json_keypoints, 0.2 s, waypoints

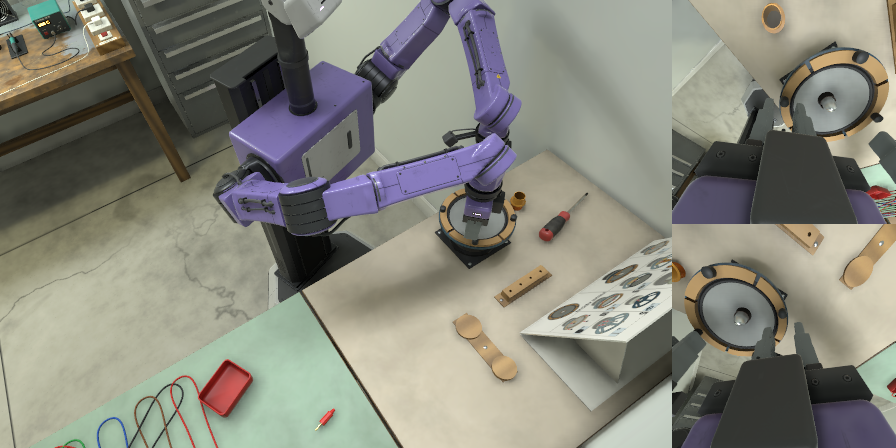R 510 22 153, -1 -1 -100, 40 -91 0, 30. L 448 170 134, 0 0 -100, 45 -89 0, 30. Base. Camera 743 -567 1000, -45 39 -80, 75 65 -10
{"right": {"points": [511.3, 22.6, 272.6, 499.9, 44.8, 152.6, 520.1, -0.9, 152.6]}, "left": {"points": [448.5, 170.1, 254.5, 459.8, 148.2, 134.4, 437.1, 192.6, 134.6]}, "base": [0.0, 0.0, 0.000]}

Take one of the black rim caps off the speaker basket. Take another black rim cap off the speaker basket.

{"right": {"points": [518.6, 26.9, 248.7, 507.1, 49.1, 128.7, 529.6, 4.4, 128.7]}, "left": {"points": [448.2, 169.0, 247.5, 459.5, 147.1, 127.5, 436.9, 191.5, 127.5]}}
